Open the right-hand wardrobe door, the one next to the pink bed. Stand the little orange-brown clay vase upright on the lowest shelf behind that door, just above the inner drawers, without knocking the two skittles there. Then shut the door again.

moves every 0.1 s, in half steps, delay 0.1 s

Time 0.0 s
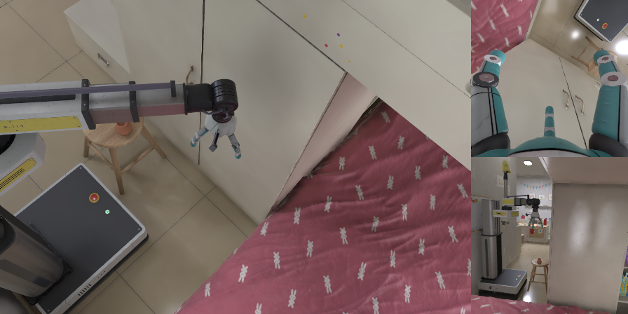C566 R512813402500600500429500570142t500418647i571541647m429541647e487751400

hold
R501500502502500499500t500504500i497498500m503498500
R500500506505502496500t500507500i494497500m506497500
R499500515510506492500t500510500i491495500m509495500
R498498526516508490500t500510500i491495500m509495500
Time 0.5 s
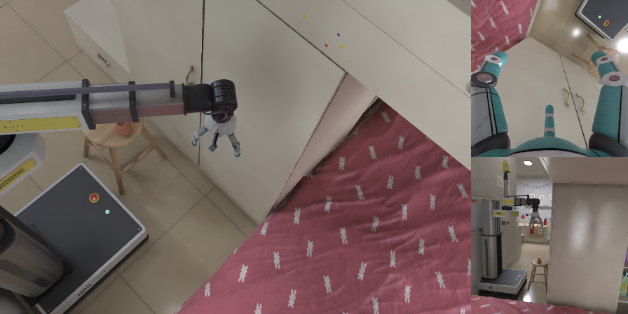C566 R512813404503600504430499571134t500425647i565538647m435538647e485751399

R499494534521510489500t500509500i491495500m509495500
R499490540527514487500t500507500i491495500m509495500
R496486546529516486500t500505500i491495500m509495500
R494482546531516485500t500505500i491495500m509495500
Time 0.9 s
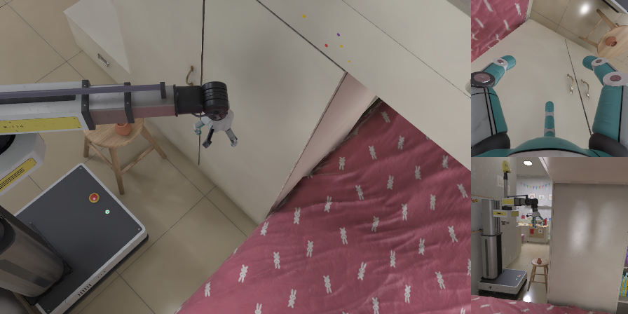C566 R512811413513597521437492577110t500435647i554531647m446531647e479751398

R493478547531516485500t500506500i491494500m509494500
R493474547532516487500t500507500i491494500m509494500
R491470547532516489500t500508500i491494500m509494500
R491468547532516489500t500508500i490495500m510495500
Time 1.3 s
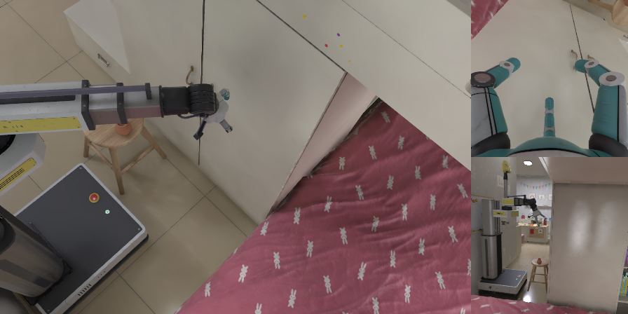C566 R511805424526588540445479581089t500443647i544525647m456525647e470751397

R488464546533516491500t500508500i490494500m510494500
R486462547533516493500t500508500i489494500m511494500
R486460545533514493500t500508500i489494500m511494500
R486456545534514495500t500509500i489494500m511494500
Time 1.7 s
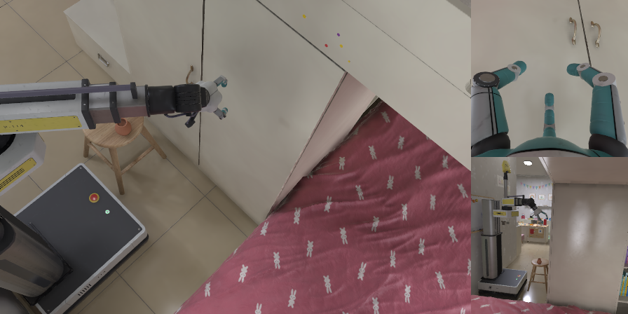C566 R508797434536574556453463580064t500453647i532518647m468518647e461751397

R485454543535514497500t500510500i490494500m510494500
R482452542535514497500t500511500i495497500m505497500
R482448542535512497500t500511499i495497499m505497499
R481446542537512496500t500512499i496498499m504498499
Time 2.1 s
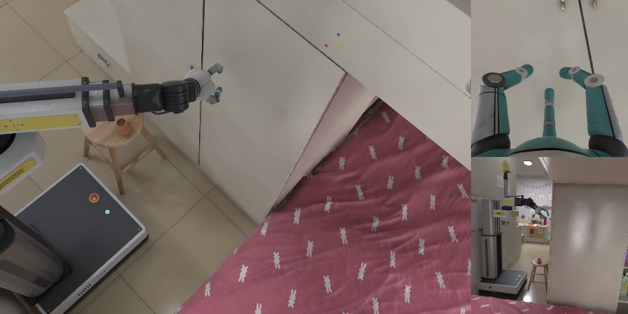C566 R505787444544557569459444573043t500465647i523513647m477513647e453751399

R482446540537510498500t500512500
R479444539535510499500t500503499i494497498m506497498
R479442537536508500500t500509496i485491493m515491493
R476440536538508500500t500501500i500500501m500500501
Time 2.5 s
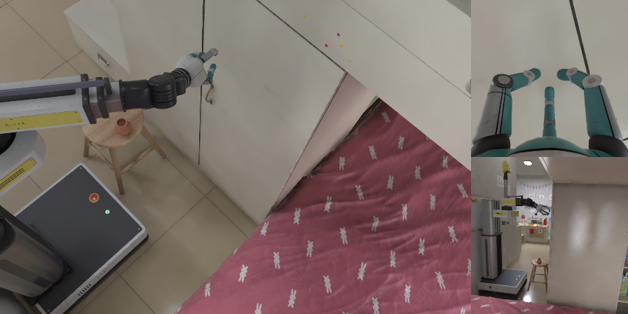C566 R501774453550538578464427558026t500475645i516509645m484509645e445751401

R481444530534506499500t500504500i498499500m502499500
R482452527529504499500t500508498i495497497m506497497
R486462522523502501500t500499501i505503502m495503502
R489474512517502501500
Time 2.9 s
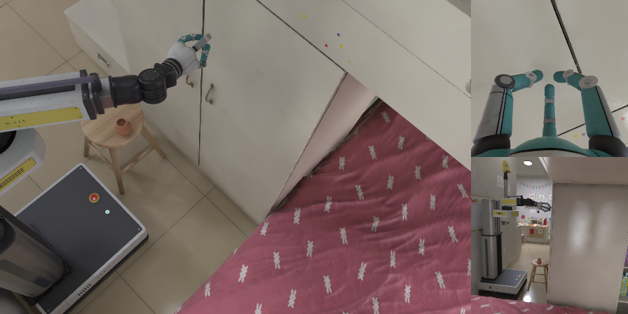C566 R497764459553521582466416543014t500482644i511507643m489507643e440751403

R496486506t500495503
R499494503t500498501i504502501m496502501
hold
hold
hold
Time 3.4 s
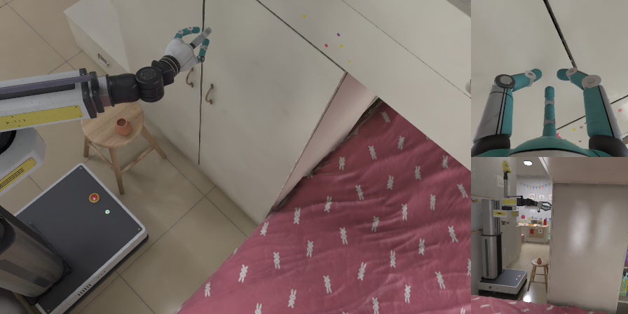C566 R497762459554518583466415540030t500477647i520511646m480511646e439751403

R500502500
R500506500e502508499
R500514500e502516499
R500520500e500522500
R500526500e500528500
R500534500e500534500
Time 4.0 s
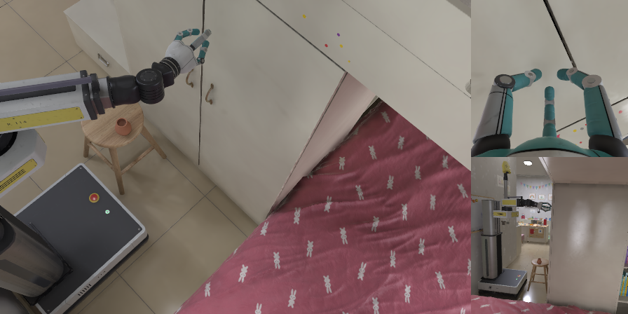C566 R497765459554518583466415540030t500477647i520511646m480511646e439755403

R500540500e502540499
R500546500e502542499
R500550500e502544499
R500556500e503544501
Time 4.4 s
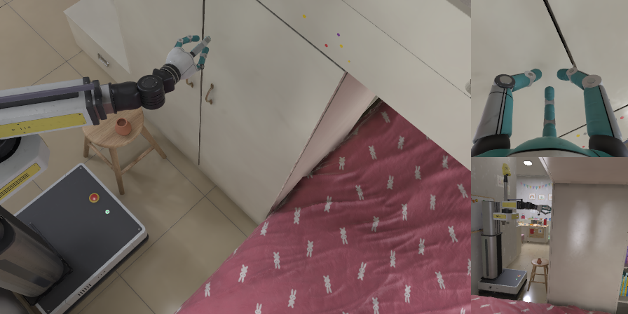C566 R497774459554518583467415540030t500477647i520511646m480511646e439764403

R500554500e503544501
R500550500e502544499
R500550500e502544499
R500548500e502544499
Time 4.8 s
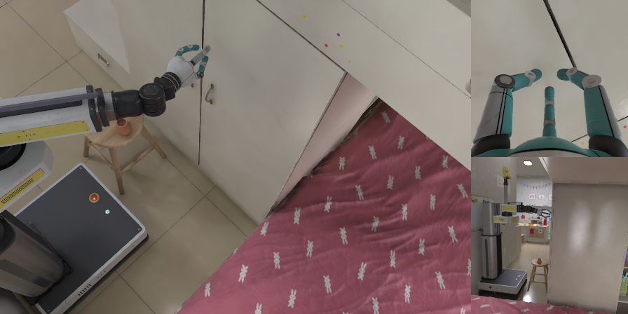C566 R497785459553519582467415541030t500477647i520511646m480511646e439774404

R500550500e502544499
R500550500e502544499
R500548500e502544499
R500548500e502544499
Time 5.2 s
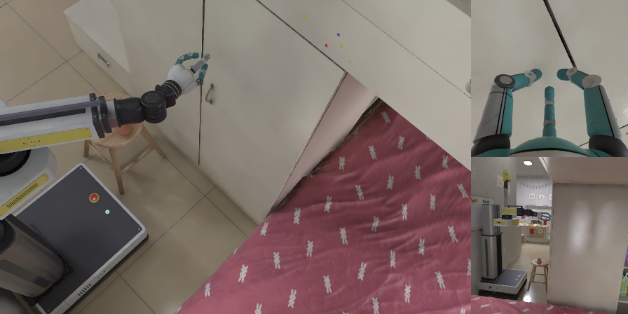C566 R497795459553519582467415541030t500477647i520511646m480511646e439784404

R500550500e502544499
R500550500e502544499
R500550500e502544499
R500550500e502544499
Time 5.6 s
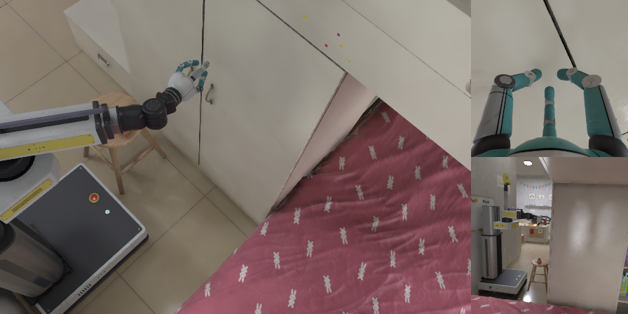C566 R497805459553519582467415541030t500477647i520511646m480511646e439794404

R500548500e502544499
R500548500e500544500
R500550500e502544499
R500550500e502544499
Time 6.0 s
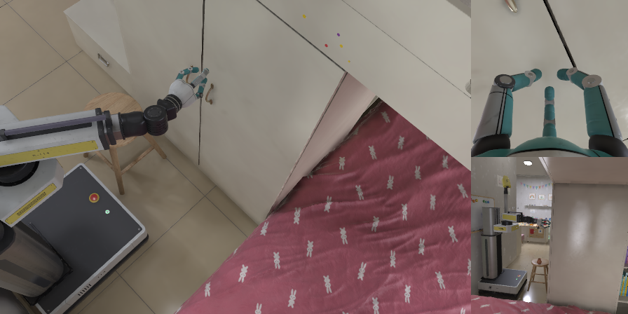C566 R497815459553519582467415541030t500477647i520511646m480511646e439804404

R500550500e502544499
R500550500e502544499
R500550500e502544499
R500550500e502544499
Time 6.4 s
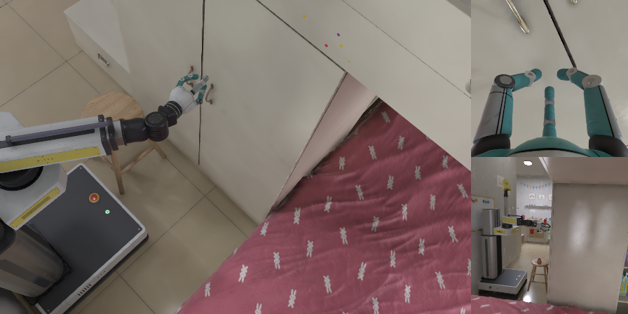C566 R497825459553519582467415541030t500477647i520511646m480511646e439814404

R500548500e500544500
R500550500e502544499
R500550500e500544500
R500550500e502544499
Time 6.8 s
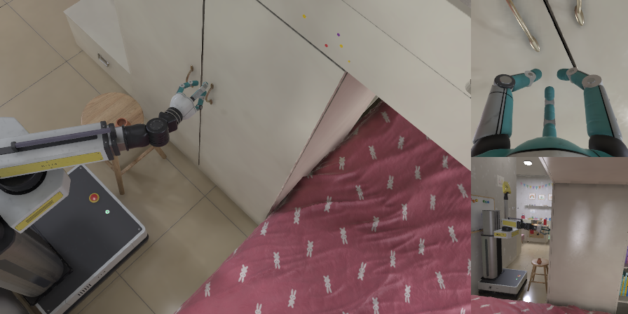C566 R497835459553519582467415541030t500477647i520511646m480511646e439824404

R500548500e502544499
R500550500e502544499
R500548500e500544500
R500550500e502544499
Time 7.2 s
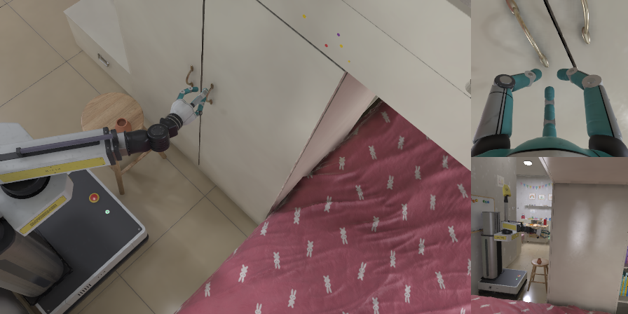C566 R497845459553519582467415541030t500477647i520511646m480511646e439834403

R500548500e500544500
R500548500e500544500
R500544500e500544500
R500540500e500544500
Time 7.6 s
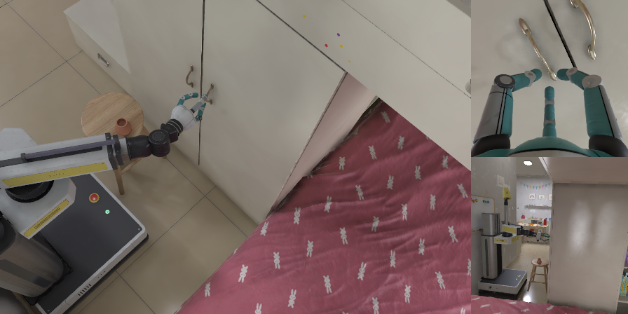C566 R497855459553519582467415541030t500477647i520511646m480511646e439844403

R500532500e500538500
R500524500e500526500
R500516500e502518499
R500510500e502512499
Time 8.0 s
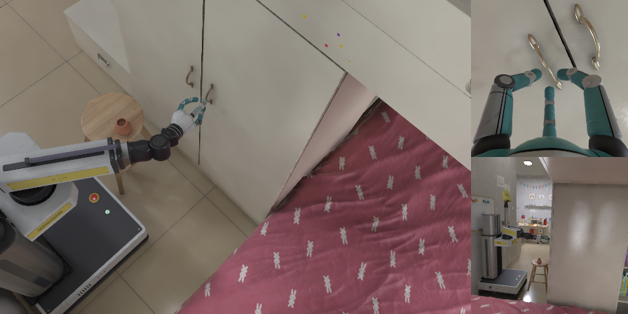C566 R497861459554518583466415540030t500477647i520511646m480511646e439851403

hold
hold
R505502503
R508506506498500501500
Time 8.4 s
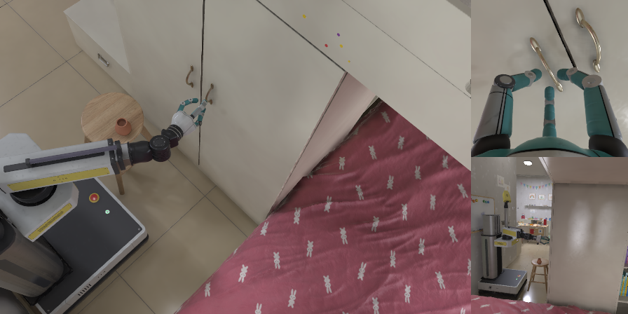C566 R497862459554518583466415540030t500477647i520511646m480511646e439851404

R517510513496500501500
R521512518497500503500
R522508522
R518502523498500501500
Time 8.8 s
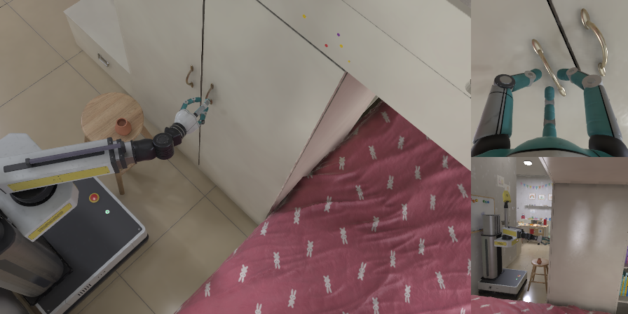C566 R500864462553520582468415542030t500477647i520511646m480511646e444851407

R517500524
R515500525
R511500520
R507500515
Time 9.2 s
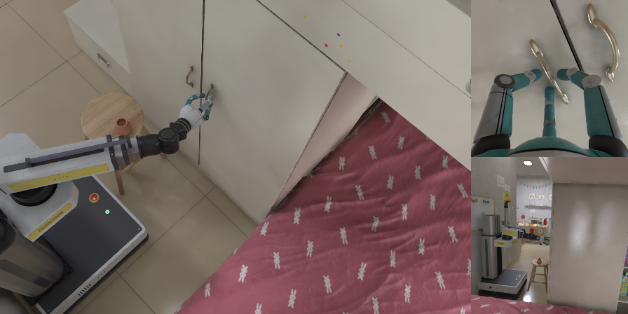C566 R504864468553521582468415543030t500477647i520511646m480511646e447851411

hold
hold
Rt500502500i499499500m500500501
Rt500505500i496498500m503498501
hold
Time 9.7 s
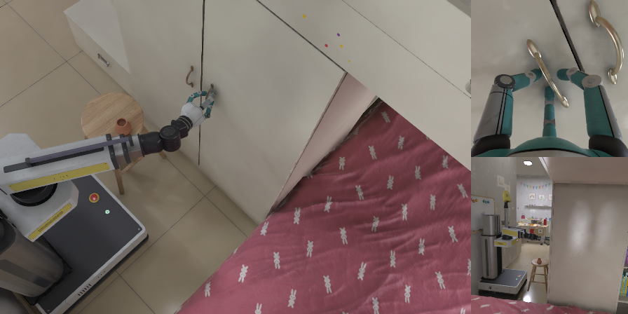C566 R504864469553521582468415543027t500479647i519511646m482510646e447851412

Rt500505500i496498500m504498500
Rt500505500i496498500m505498500
Rt500505500i496498500m505498500
Rt500505500i496497500m504498500
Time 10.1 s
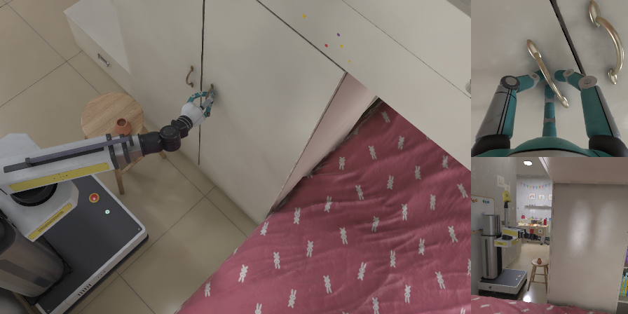C566 R504864469553521582468415543016t500485647i514508647m487508647e447851412

Rt500505500i496497500m504497500
Rt500505500i496497500m504497500
Rt500505500i495498500m504497500
Rt500505500i495498500m505497500
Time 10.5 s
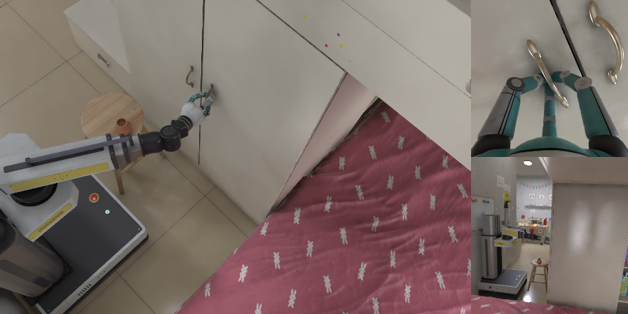C566 R504864469553521582468415543005t500491647i510505647m491505647e447851412

Rt500505500i495498500m505497500
Ri495497500
R497500497500498500500t500505498i495497497m506497497
R493500492t500506497i494496496m507496496
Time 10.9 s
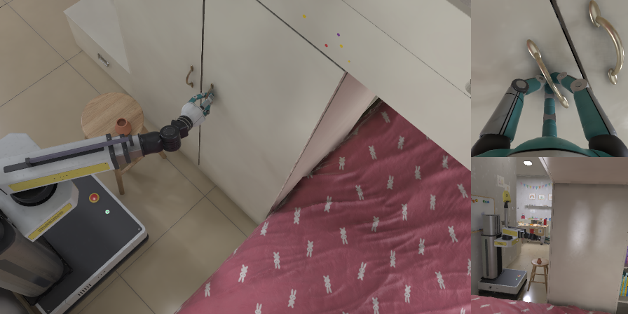C566 R504864468553521582468415542000t500493648i507504648m493504648e447851411

R486500484500496500500
R480500477500494500500t500509495i490494494m511493493
R478500472500492500500t500517490i480488486m521488485
R475500468500492500500t500525483i471483475m530482474
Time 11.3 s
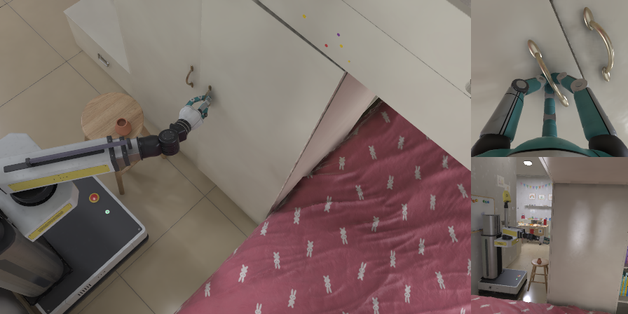C566 R501864464550521584466416541000t500494647i506504647m494504647e446851407

R473500465500492500500t500526483i470482474m531482473
R471500459500490500500t500520488i476486482m525485481
R468500448500488500500t500514492i484491489m517489488
R466500438500486500500t500513493i485491490m516490489
